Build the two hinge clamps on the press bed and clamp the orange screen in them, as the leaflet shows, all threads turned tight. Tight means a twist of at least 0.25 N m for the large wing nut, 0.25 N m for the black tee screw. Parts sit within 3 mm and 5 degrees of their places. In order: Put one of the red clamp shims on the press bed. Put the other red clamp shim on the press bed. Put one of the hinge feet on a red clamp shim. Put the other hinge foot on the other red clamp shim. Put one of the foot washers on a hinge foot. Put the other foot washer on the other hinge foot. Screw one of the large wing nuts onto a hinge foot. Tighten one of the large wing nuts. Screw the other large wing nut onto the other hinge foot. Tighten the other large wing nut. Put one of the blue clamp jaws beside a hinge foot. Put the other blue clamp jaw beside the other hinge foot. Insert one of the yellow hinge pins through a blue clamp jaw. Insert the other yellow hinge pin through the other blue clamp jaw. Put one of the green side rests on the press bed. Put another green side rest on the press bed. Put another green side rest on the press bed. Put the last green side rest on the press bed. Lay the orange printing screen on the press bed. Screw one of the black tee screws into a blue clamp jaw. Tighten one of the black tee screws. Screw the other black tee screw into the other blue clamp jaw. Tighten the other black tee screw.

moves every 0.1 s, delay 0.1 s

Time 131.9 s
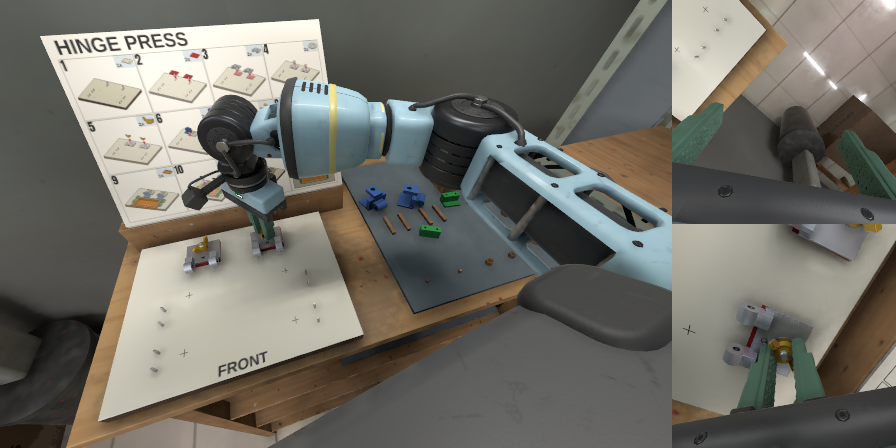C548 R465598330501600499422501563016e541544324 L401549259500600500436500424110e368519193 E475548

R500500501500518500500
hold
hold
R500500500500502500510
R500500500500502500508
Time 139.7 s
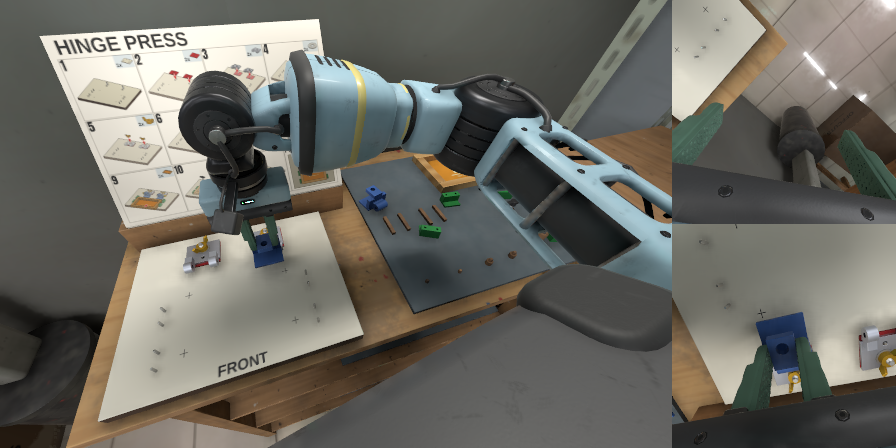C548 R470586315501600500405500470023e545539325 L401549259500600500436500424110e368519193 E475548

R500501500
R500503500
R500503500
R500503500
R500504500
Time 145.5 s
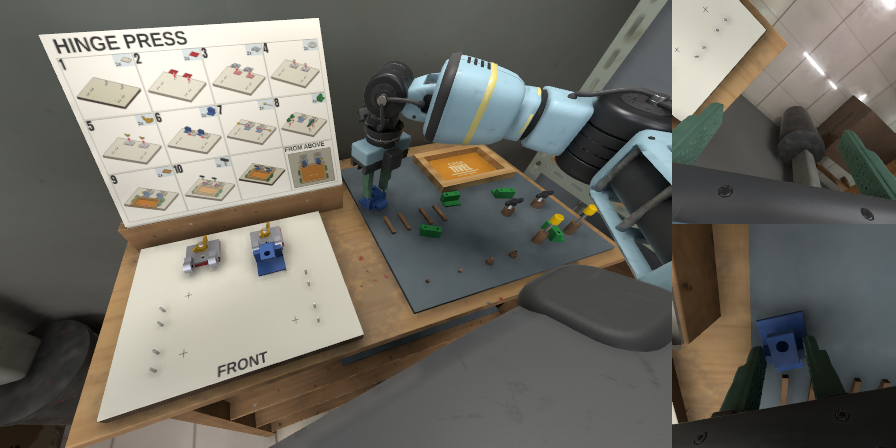C548 R522596358501600500583499556036e589542322 L401548258500600500436500424110e368519193 E475548

hold
hold
R500500500500500500464
hold
hold
hold
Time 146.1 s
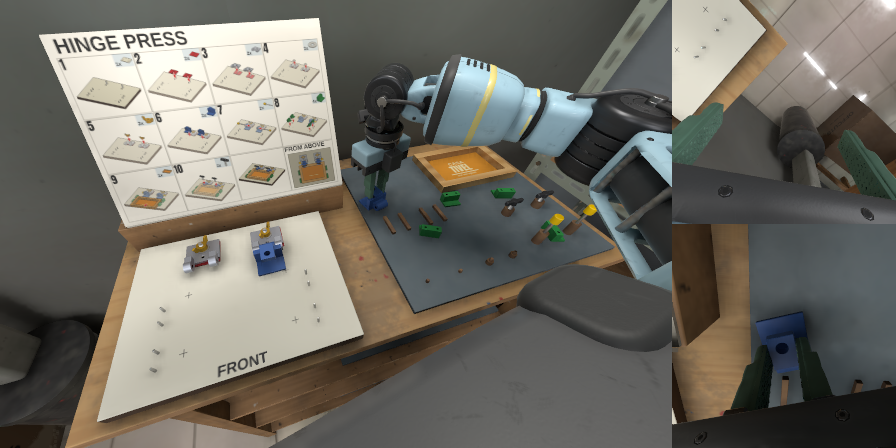C548 R522597358501600500583500556023e589542322 L401548258500600500436500424110e368519193 E475548

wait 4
R500493500
R500486499
R501482493500497500500
R503481486500493500500
R504474475500486500500
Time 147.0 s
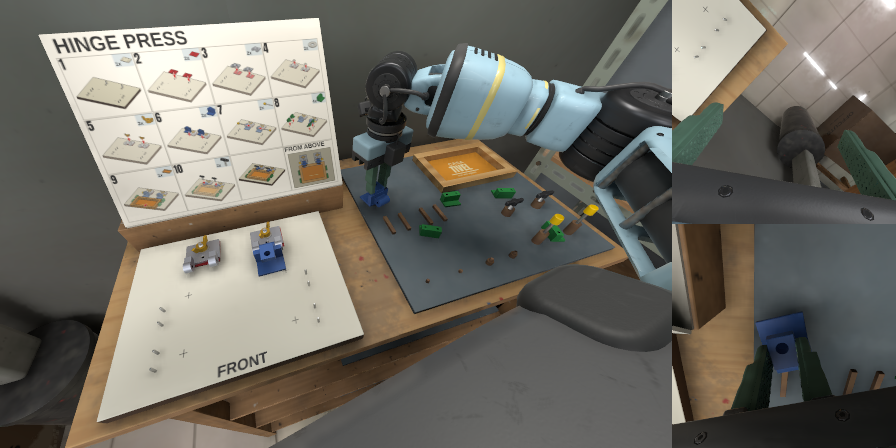C548 R523591356501600499581499558023e590541322 L401548258500600500436500424110e368519193 E475548

R501468467500480500500e511485495
R490472465500473500500e500486499
R476479468499466500500e487489504
R461487474499460500500
R450493479500457500500
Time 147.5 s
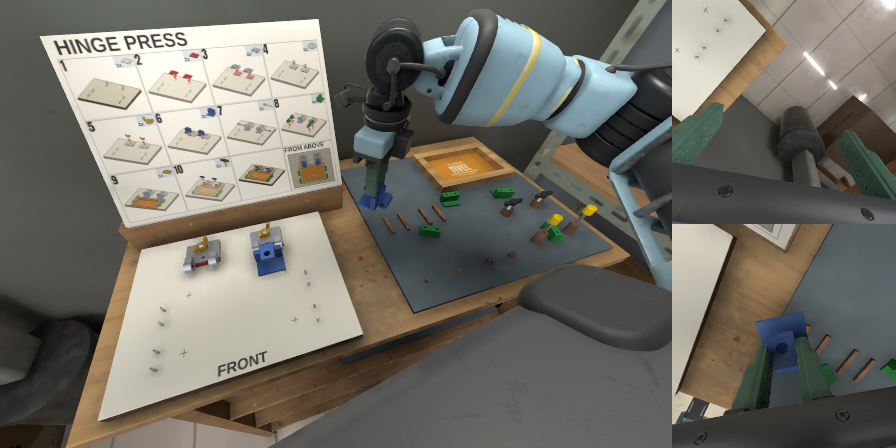C548 R517579340501600500545500589023e591535321 L401549259500600500436500424110e368519193 E475548

R446498479500455500500
R445497479500454500500
R446496480500455500500
R446497481500455500500
R446497480500455501500e449496498
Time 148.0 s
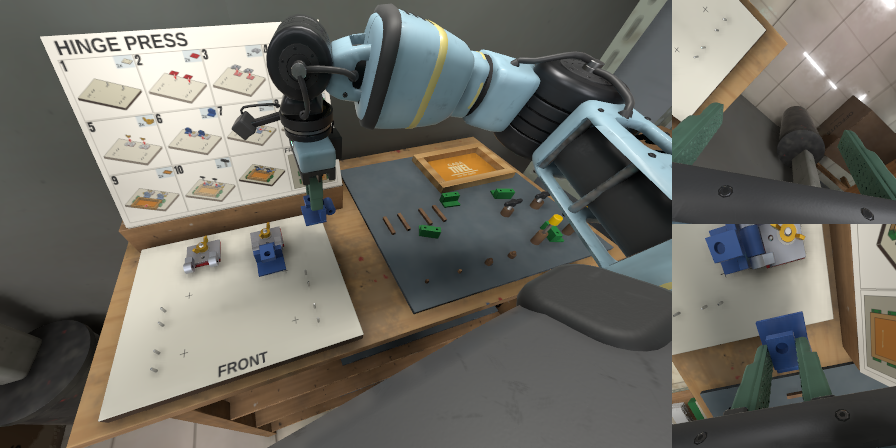C548 R488577330501600500463501593023e565534326 L401549259500600500436500424110e368519193 E475548

R448498480500455501500e449494494
R452500480500458500500
R456501480500461501500
R464510480500465500500
R468511481500468500500
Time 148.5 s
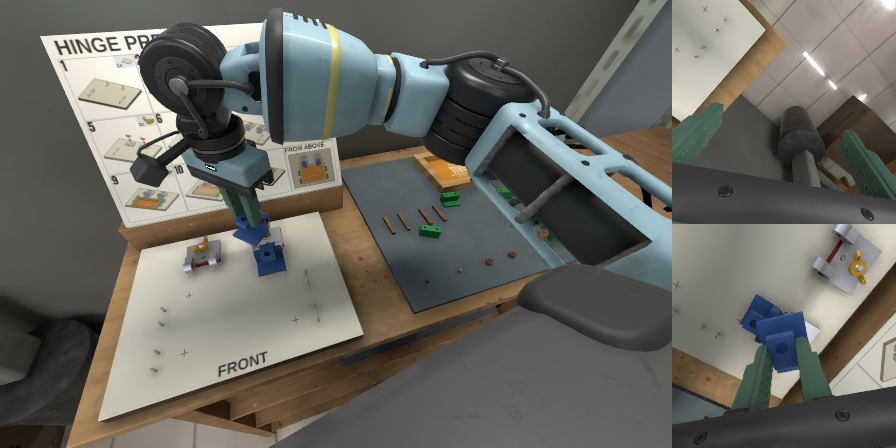C548 R462578319501600500409501540023e539533323 L401549259500600500436500424110e368519193 E475548

R470512480500469500500
R471512481500470501500
R471511481500471501500
R474510483500473500500
R480508487500479500500
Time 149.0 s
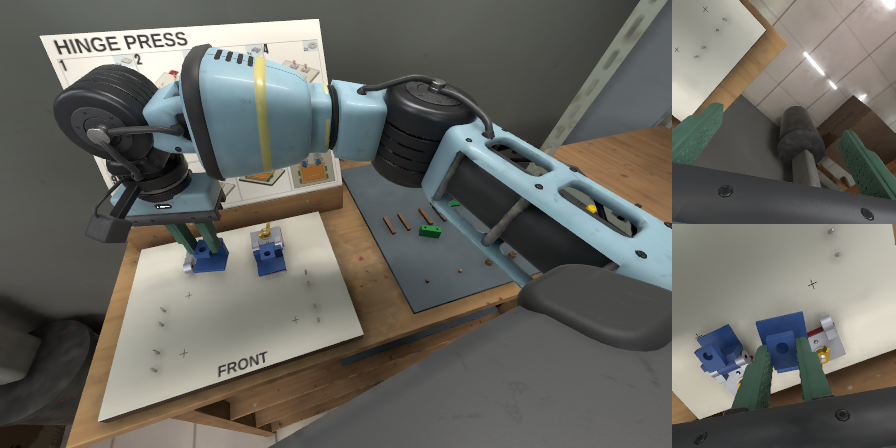C548 R446584309501600500401501485023e523537316 L401548259500600500436500424110e368519193 E475548

R487505491500487500500
R494502496500494501500
R499500499
hold
hold
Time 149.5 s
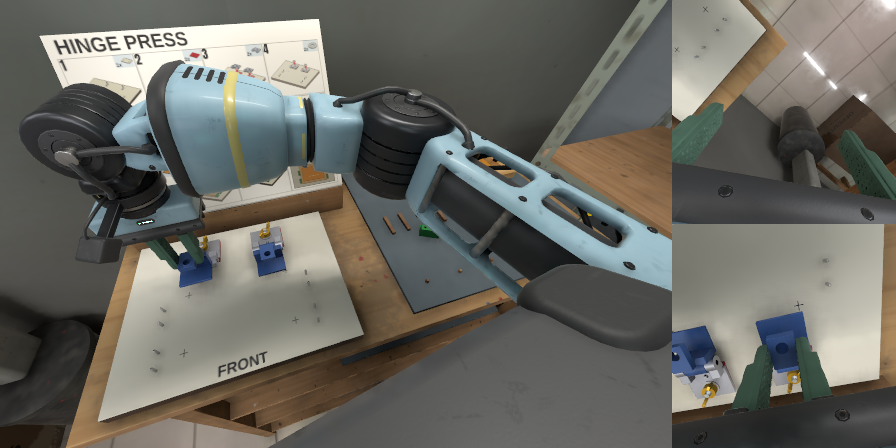C548 R441586306500600500405500468023e517538313 L401548259500600500436500424110e368519193 E475548

hold
R500501500
R500503500
R500504500
R500503500
R500503500
R500504501
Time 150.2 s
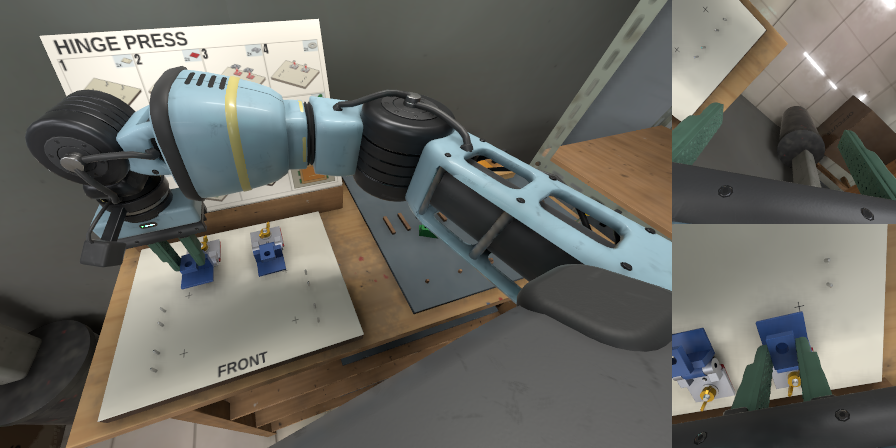C548 R441588306500600499405500469023e517539313 L401549259500600500436500424110e368519193 E475548

R500505500
R500505500
R500505500
R500505500
R500505500
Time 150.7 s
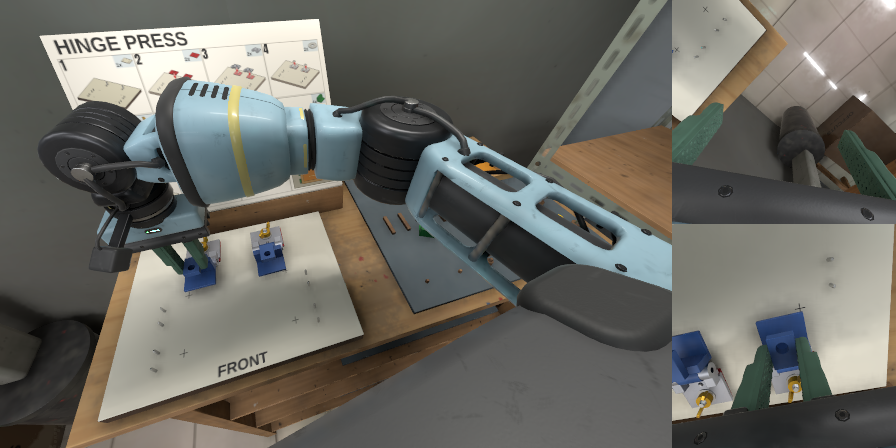C548 R441591306500600500405500469023e517540313 L401549259500600500436500424110e368519193 E475548

R500505500
R501504500
R501502500
hold
hold
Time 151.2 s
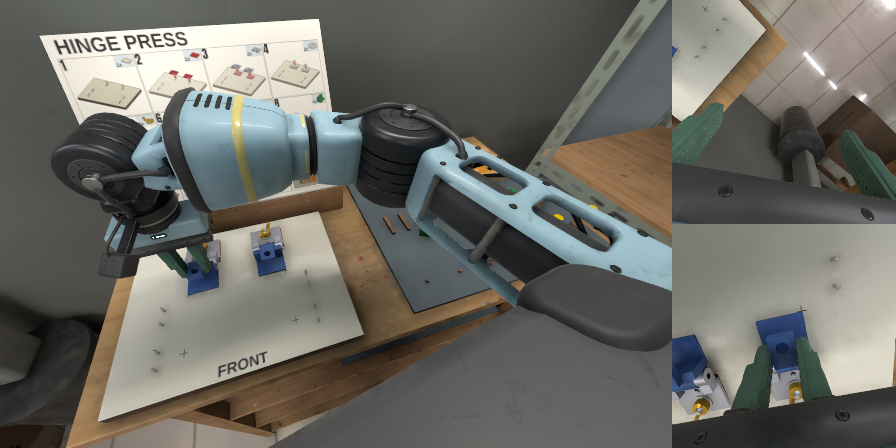C548 R441593306500600500405500469023e517542313 L401549259500600500436500424110e368519193 E475548

R500501499500499500510
hold
R500501500500500500500
R500500500
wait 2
R500490500
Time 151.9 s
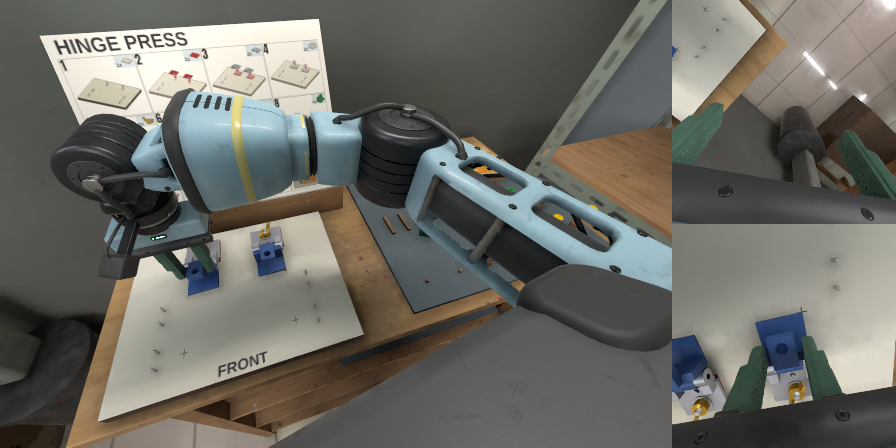C548 R441593306500600500405500468033e517542313 L401549259500600500436500424110e368519193 E475548

R500481500
R500481500
R500486500
R499488500
R500490500
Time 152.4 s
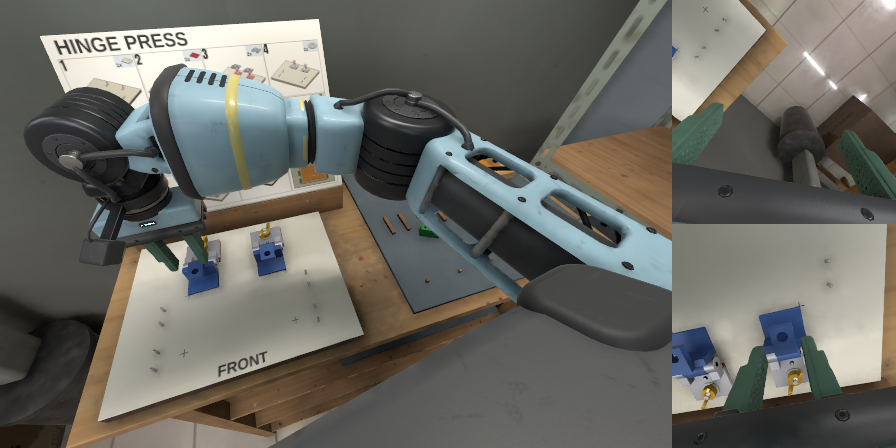C548 R441586306500600500405500468033e517538313 L401549259500600500436500424110e368519193 E475548

R500494500
hold
hold
hold
B500498497
B501493489
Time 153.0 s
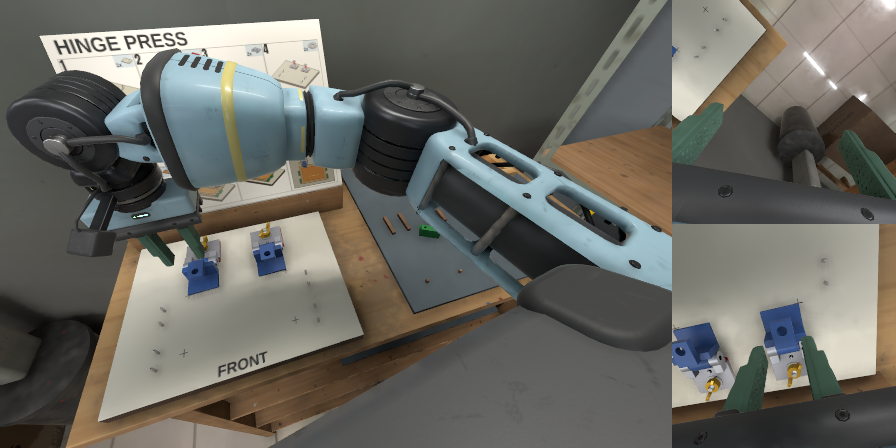C548 R441583306500600500405500468033e517537313 L401549259500600500436500424110e368519193 E475548

B502487476
B502480464
B502473454
B502469448
B502467442
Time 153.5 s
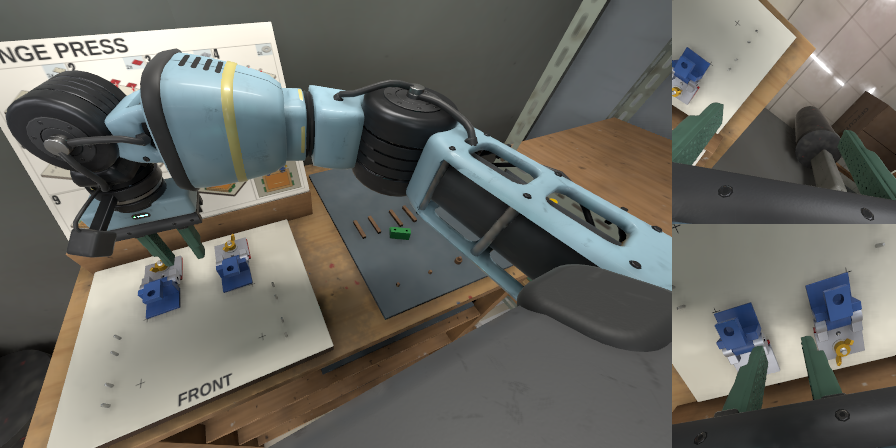C548 R441584306500600500405500468033e517537313 L401549259500600500435500424110e369519193 E475548

B502466440
B503467442
B503469447
B502473453
B501479462
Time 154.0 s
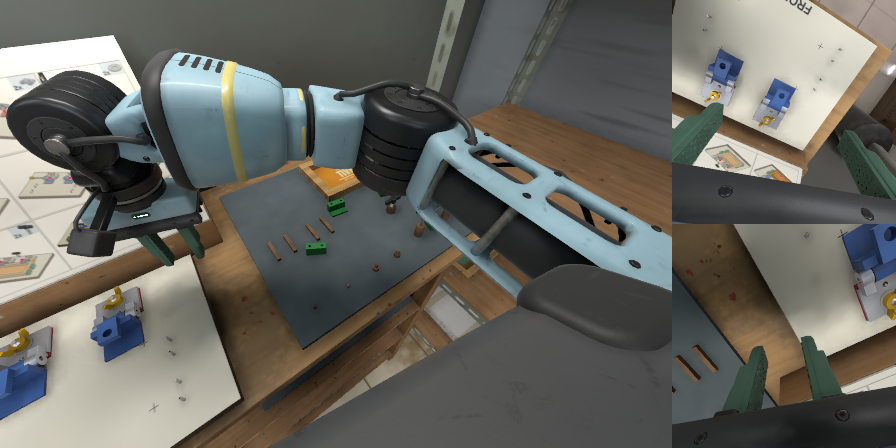C548 R441583306500600500405500468033e517537313 L401548258500600500436500424110e368519193 E475548

B501485473
B501492486
hold
hold
hold
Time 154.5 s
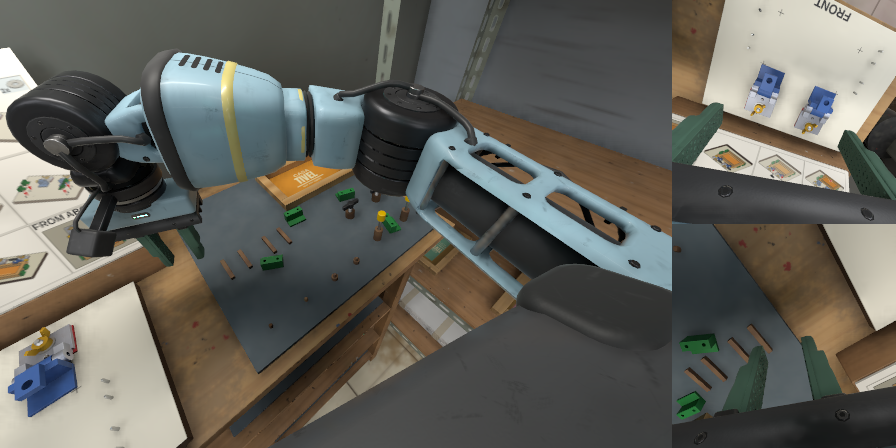C548 R441583306500600499405500468033e516537313 L401548258500600500436500424110e368519193 E475548

hold
hold
hold
hold
hold
E508500
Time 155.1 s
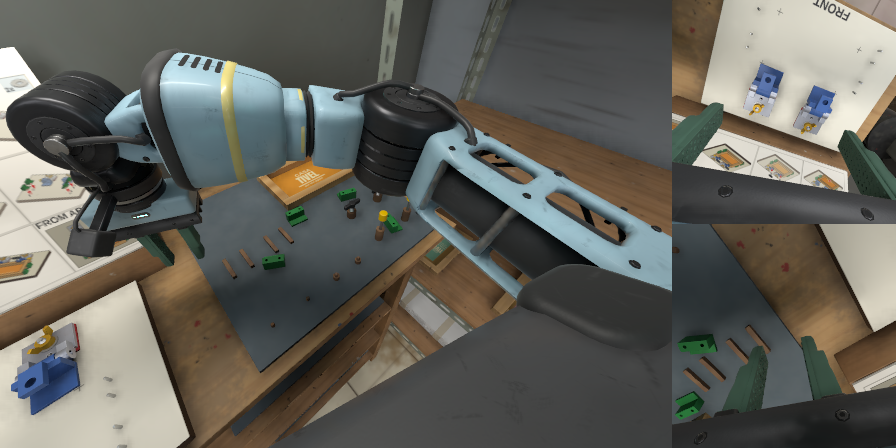C548 R441583306500600500405500468033e517537313 L401549259500600500436500424110e368519193 E475548

E530500
E563500
E597500
E620500
E628500
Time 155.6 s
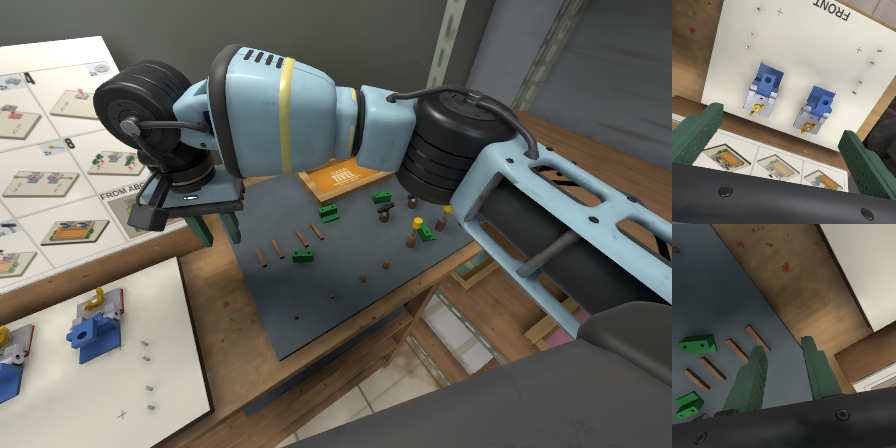C548 R459583316500600500401500489033e534537307 L409549279500600500421500439110e364519222 E487548

E620500
E597500
E561500
hold
hold
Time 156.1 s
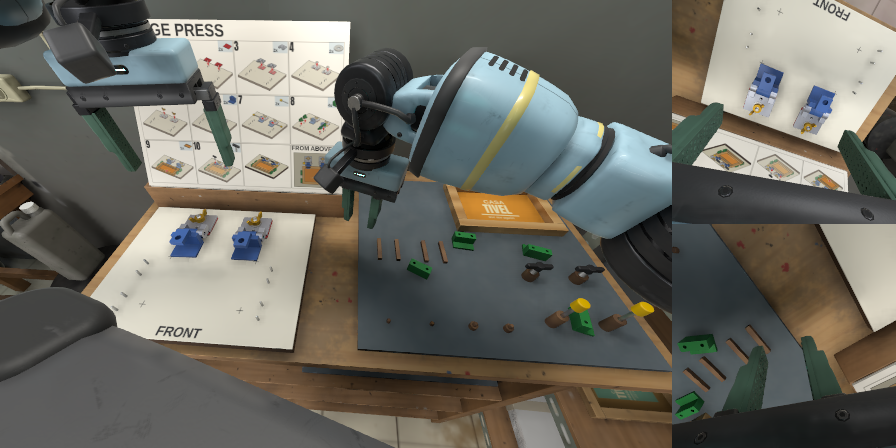C548 R513583324500600500411500546033e571537275 L451549320500600500400500493110e382519298 E521548

hold
hold
hold
hold
R508496496502502499500
R518492492504504498500
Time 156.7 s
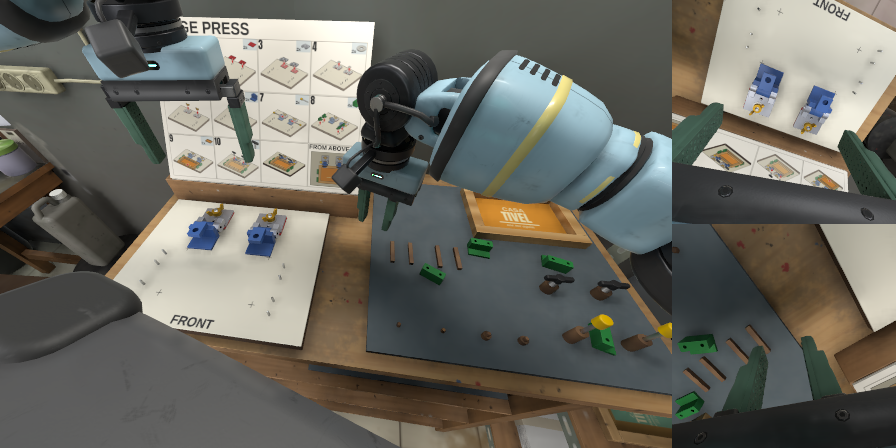C548 R517583324500600500413500549033e573537272 L455549322500600500400500497110e385519302 E523548

R532489486506506496500
R543488481508508494500
R553490477510510493500
R557494475510511492497
R558498474510512491500
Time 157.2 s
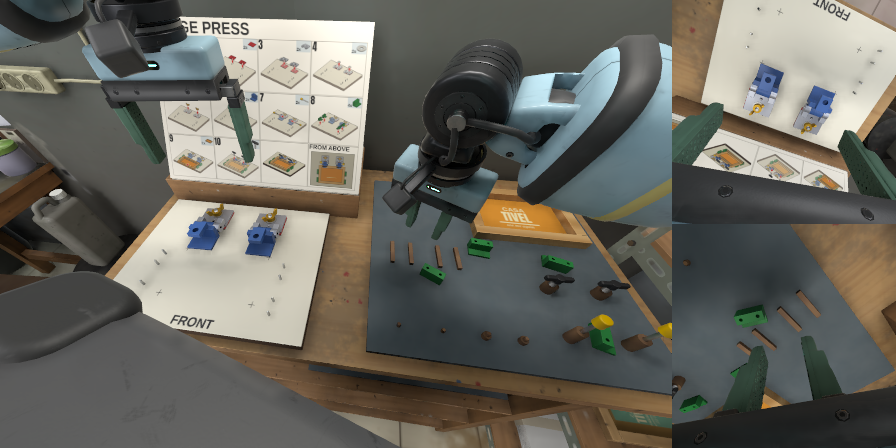C548 R539578314511598514421500561032e592532264 L455549322500600500400500497110e385519302 E523548

R558499474509512490500
R559499473509512490500
R559499473509512490500
R559499473508512490500
R559499473508512489500
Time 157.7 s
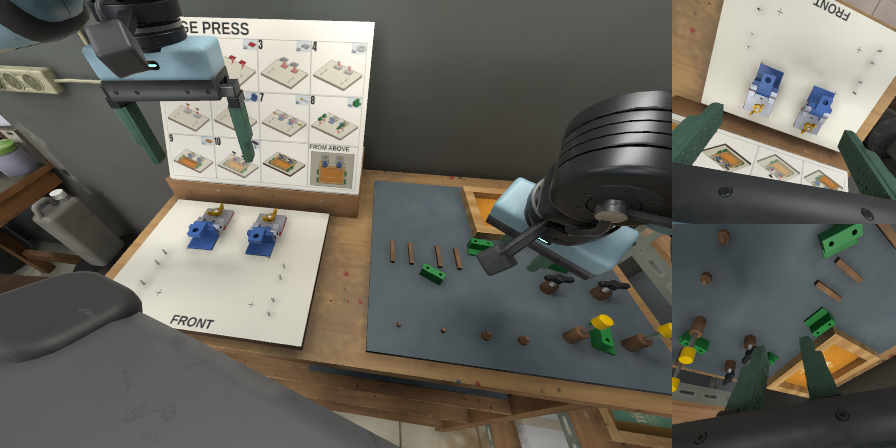C548 R570577300532591527436499577030e615530246 L455549322500600500400500497110e385519302 E523548

R558499473507512488500e525489458
R557499473506511488500e521488458
R553500474506511489500e518498461
R548504476505510490500e515505465
R540508481504508491500
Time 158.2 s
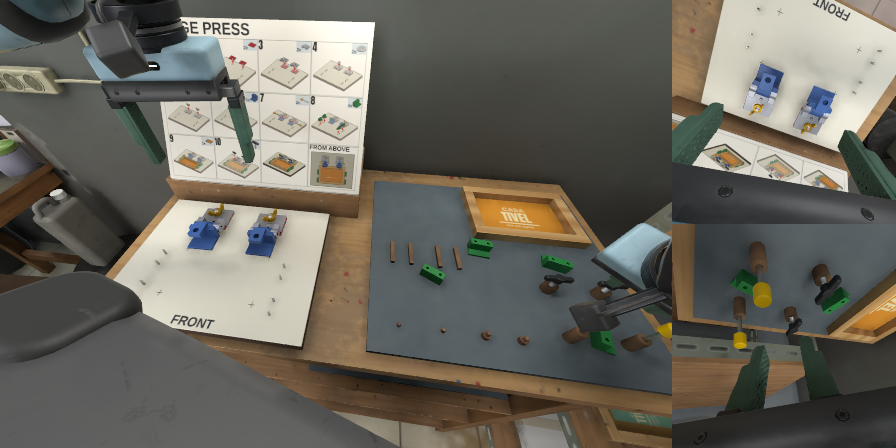C548 R600577285555578529454500589030e628528223 L455549322500600500400500497110e385519302 E523548

R532510485503506493500
R522508489502505495500
R514506492501503497500
R506503496
R502501499500501499500
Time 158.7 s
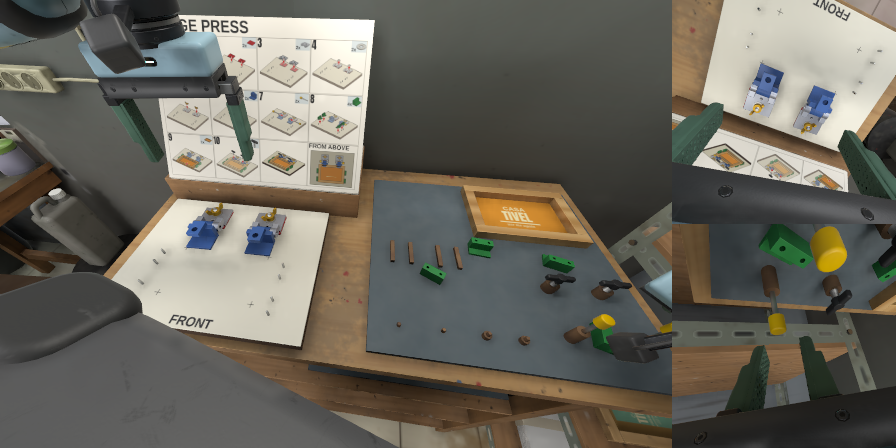C548 R613581278565571527462500592030e632532212 L455548322500600500400500497110e385518302 E523548

hold
R500500501500500500500
hold
R500501500
R500504500
R500508500
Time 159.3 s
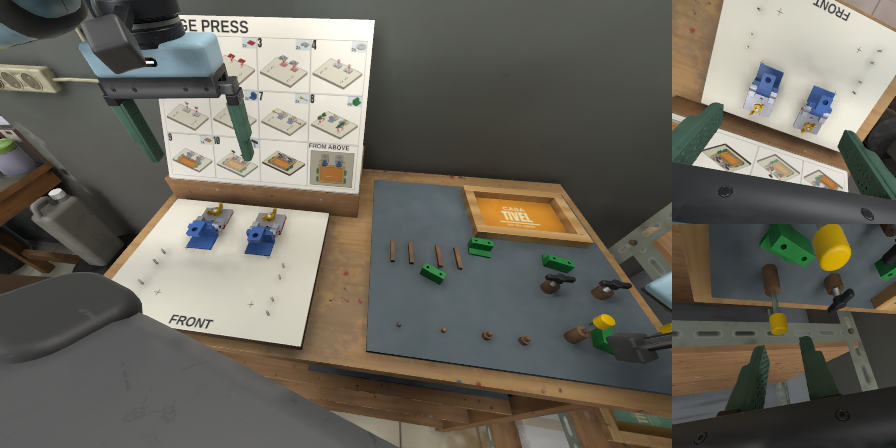C548 R613581278565571527462500593030e632532212 L455548322500600500400500497110e385518302 E523548

R500511500
R500513500
R500511500
R500507500
hold
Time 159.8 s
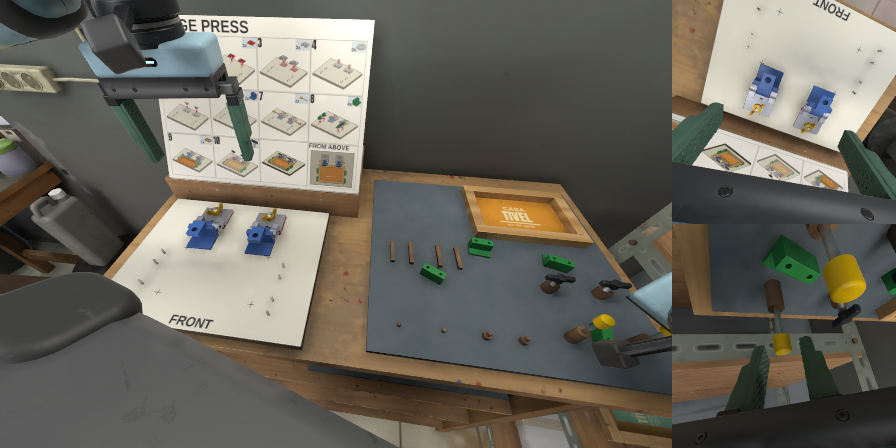C548 R613586278565571527462500593030e632534212 L455548322500600500400500497110e385518302 E523548

hold
R500500500
hold
R500500500500500500470
hold
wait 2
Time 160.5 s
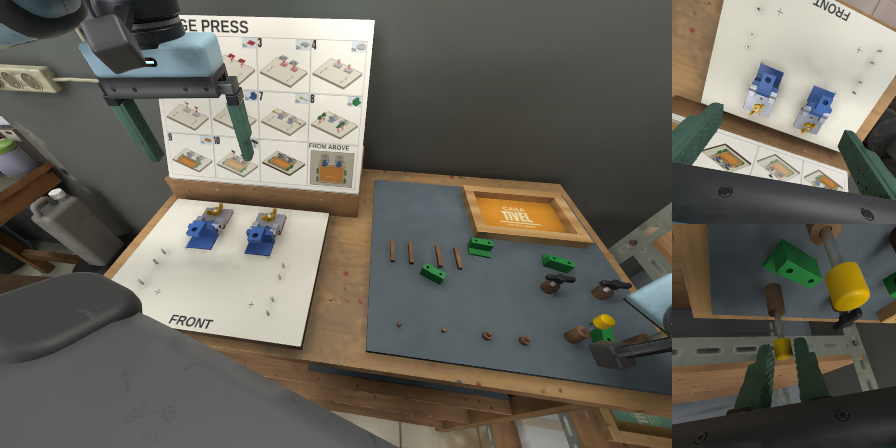C548 R613587278565571527462500593015e633535212 L455548322500600500400500497110e385518302 E523548

hold
hold
R500487500
R500475500
R500470500
R499472501e499485498
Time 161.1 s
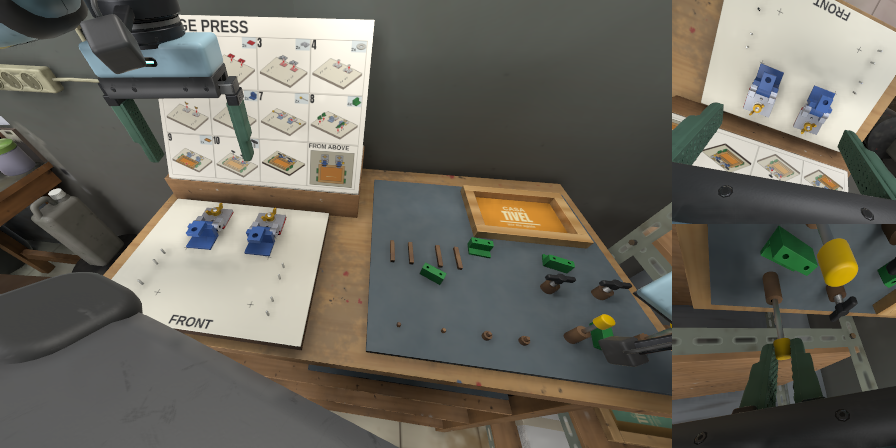C548 R613582278565571527462500592014e632533211 L455548322500600500400500497110e385518302 E523548

R493483506499501503500
R484495512497502506500
R470502522495504511500e486488536
R459503531494505515500e480482544
R451503536494506517500e475487549
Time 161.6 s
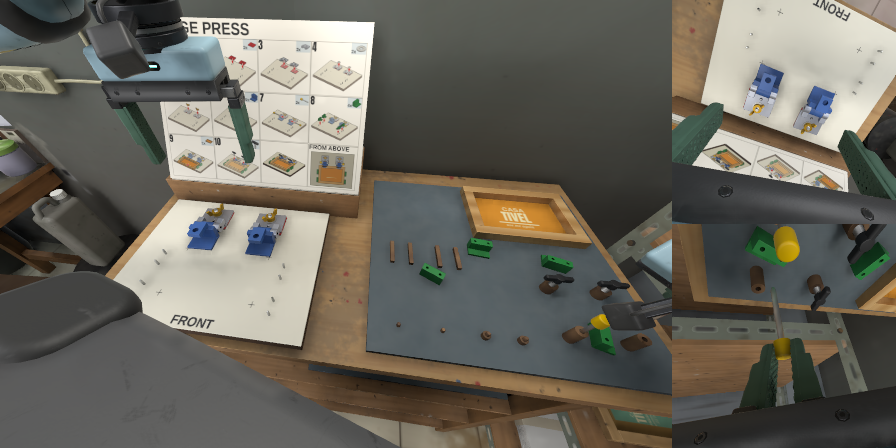C548 R606575284559578522465500594014e629527220 L455549322500600500400500497110e385519303 E523548

R448503536494506519500e474496546
R446504536495506520500
R445506534495507521500
R442507531496507521500
R440510527496507522500
